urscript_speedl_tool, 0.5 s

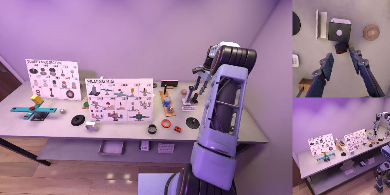R 380 566 627, 0 100 0, -34 0 94, 43. Base. Head 0 46. Camera 695, 0 72 70, 100 0 0

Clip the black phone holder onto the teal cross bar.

speedl(in_tool([-0.002, 0.000, 0.081, 0.00, 0.00, 0.00]), a=5)
rq_move(176)
set_base([0.000, 0.000, 0.000])
set_head([0.00, 0.00])
